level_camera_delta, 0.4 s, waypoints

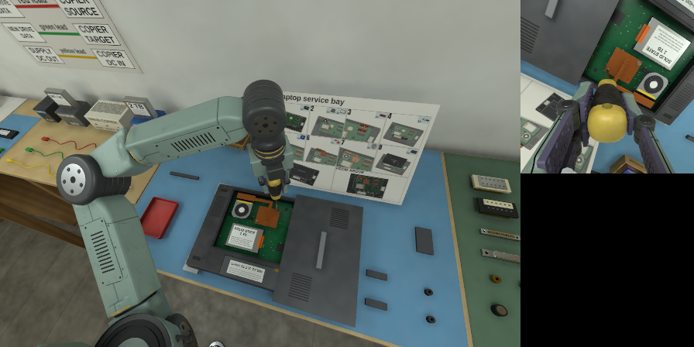R -25 502 294, 0 100 1, -98 0 -22, 31. Base. Camera 1562, -10 83 55, 99 12 0

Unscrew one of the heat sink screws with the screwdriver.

R501501502499398499469 B500500500
